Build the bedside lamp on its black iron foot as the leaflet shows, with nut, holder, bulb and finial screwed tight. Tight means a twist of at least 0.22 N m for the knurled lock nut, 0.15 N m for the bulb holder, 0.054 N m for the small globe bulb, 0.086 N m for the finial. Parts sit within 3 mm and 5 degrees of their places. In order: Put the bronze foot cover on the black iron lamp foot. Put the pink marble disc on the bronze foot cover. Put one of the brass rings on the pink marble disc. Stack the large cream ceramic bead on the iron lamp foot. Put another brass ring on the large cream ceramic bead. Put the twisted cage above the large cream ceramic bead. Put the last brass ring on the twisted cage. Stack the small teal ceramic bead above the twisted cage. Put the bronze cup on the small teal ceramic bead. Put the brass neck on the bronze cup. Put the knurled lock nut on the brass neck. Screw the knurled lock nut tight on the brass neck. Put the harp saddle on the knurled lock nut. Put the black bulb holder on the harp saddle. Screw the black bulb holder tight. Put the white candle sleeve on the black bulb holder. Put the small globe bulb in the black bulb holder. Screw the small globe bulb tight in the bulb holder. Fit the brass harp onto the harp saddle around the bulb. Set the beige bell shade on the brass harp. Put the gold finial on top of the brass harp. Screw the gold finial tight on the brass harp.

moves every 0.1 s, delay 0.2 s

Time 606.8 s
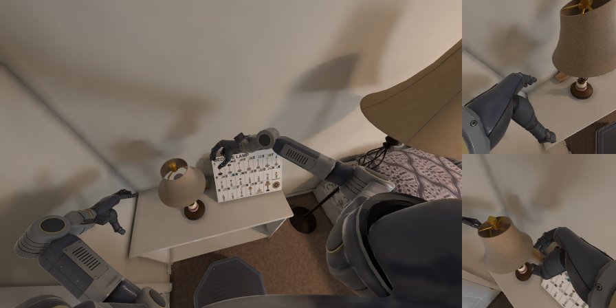C551 R483626348447576463443500582036t515521625i524572626m506572626r490540566l479539559e591595302 L400646303521598503514500401096t515522617i521384620m504383619r488383615l472387596e444632234

hold
hold
hold
hold
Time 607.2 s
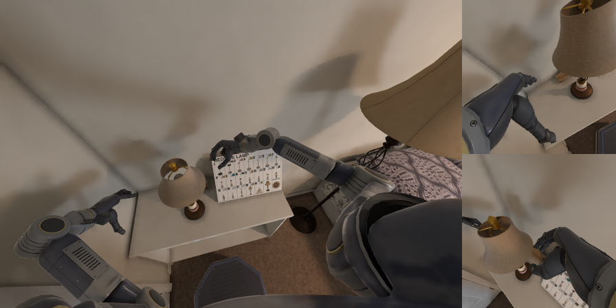C551 R483626348447576463443500582036t515521625i524572626m506572626r490540566l479539559e591595302 L400646303521598503514500401096t515522617i521384620m504383619r488383615l472387596e444632234

hold
hold
hold
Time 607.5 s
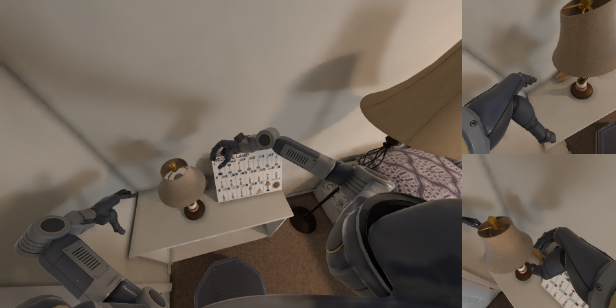C551 R483626348447577463443500582036t515521625i524572626m506572626r490540566l479539559e591595302 L400646302521598503514500401096t515522617i521384620m504383619r488383615l472387596e444632234

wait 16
Li500498498
Li500498498
hold
Li501497497
Li501496497
hold
Li500496497
done
